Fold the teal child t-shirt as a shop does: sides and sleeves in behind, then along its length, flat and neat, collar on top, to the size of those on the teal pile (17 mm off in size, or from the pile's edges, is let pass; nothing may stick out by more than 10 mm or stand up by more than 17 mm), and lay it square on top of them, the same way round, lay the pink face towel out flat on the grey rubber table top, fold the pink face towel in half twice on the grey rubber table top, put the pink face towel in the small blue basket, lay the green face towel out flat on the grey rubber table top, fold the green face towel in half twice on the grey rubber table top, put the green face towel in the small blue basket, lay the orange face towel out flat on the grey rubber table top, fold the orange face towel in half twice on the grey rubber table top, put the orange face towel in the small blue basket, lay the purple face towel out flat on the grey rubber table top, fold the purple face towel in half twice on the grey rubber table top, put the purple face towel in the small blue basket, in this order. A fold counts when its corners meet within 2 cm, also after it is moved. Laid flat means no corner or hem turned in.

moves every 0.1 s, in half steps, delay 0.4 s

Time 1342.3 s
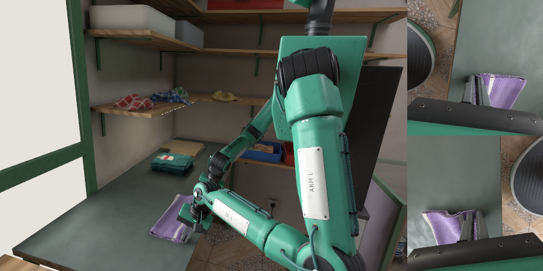C517 R512646476470595505592531477005e578583551 L494646417467594511409465521005e570589338

hold
hold
hold
hold
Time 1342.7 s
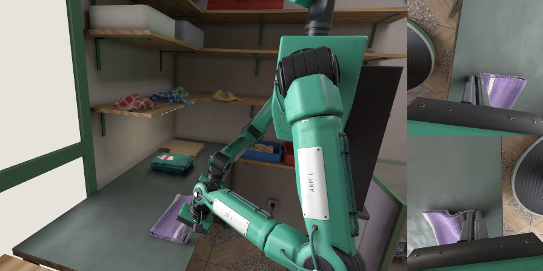C517 R511646476469595504592531477005e578583551 L494646417467594511409465521005e570589338

R501502502 L502502499
R504500499 L504500499
R509498498 L506498498500500497500
R510494497 L508494497
R509492498 L506492498498500497500
R506488498500500500504 L506490501498500497500
R503486500 L503486500499500496500
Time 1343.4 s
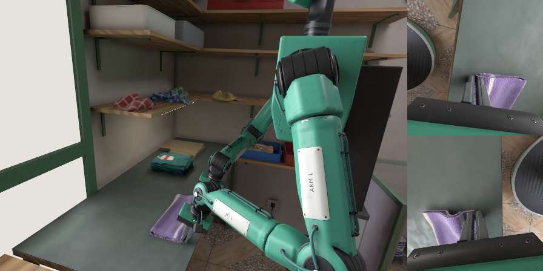C517 R511646476469595504592531477005e578583552 L494645417467594511409465521005e570589338

R501486502500500500504 L500486500499500496504
R500488500 L498488501
R500490500 L500492503
L501494502
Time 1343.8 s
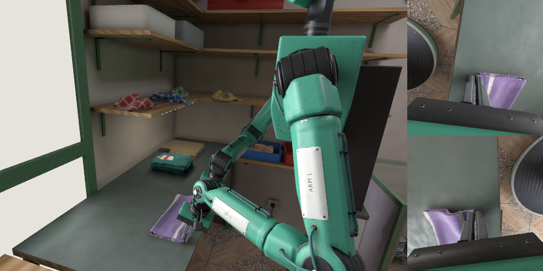C517 R513645475469595504592531477003e579583552 L495644417469594511408467521003e570589338

hold
L502498499
hold
hold
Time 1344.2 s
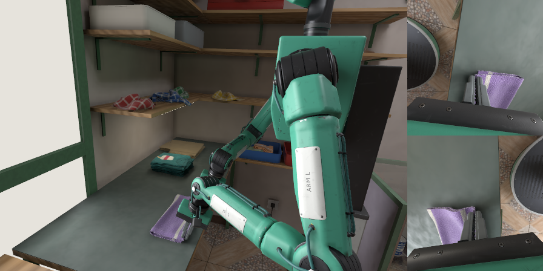C517 R512642476469595504592531477003e578582552 L494642417471595510407469521003e568589338

hold
R491486502501502502500 L496486501
R481472505500502503500 L487472503501500502500
R469460509500500503500 L478462504501500504500
R461454512 L471456508
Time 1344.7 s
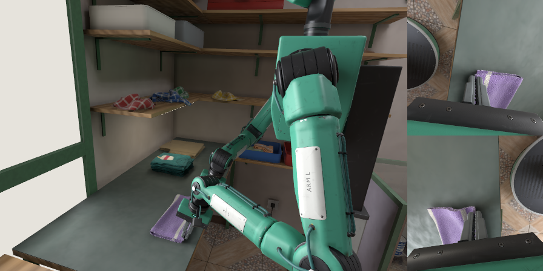C517 R512642476469595504592531477003e578582553 L494641417471595510407469521003e568589338

R456452512 L463454511500500500500
R454456513499500498500 L459456512500500497500
R451458515 L455458514500500497500
R451458515500500497500 L453458514499500496500
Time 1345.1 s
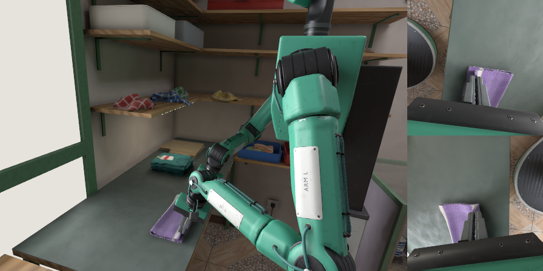C517 R508637477467594504592533477003e576581553 L491636418469595511408468521003e566589338

R451456515499500496500 L454456513498500494500e443510534
R450456514498500494500 L456456512498500494500e444508536
R450460514498500491500 L454460513499502493500e441502535
R450464514498500491500 L451464512498502491500
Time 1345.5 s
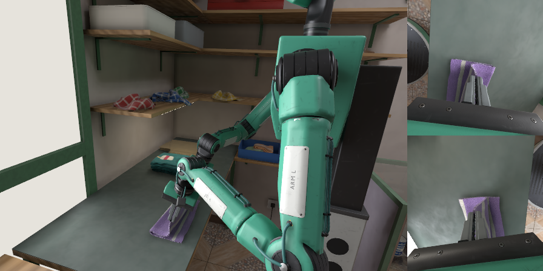C517 R498627480468595504592532477003e569577554 L482627420470595511407469521003e556591342

R447474513497500490500 L449476512497500490500
R447486513497500490500 L450488514497500490500
R457494510498500491500 L457494513498500491500
R471496508498500494500 L469496509498500494500
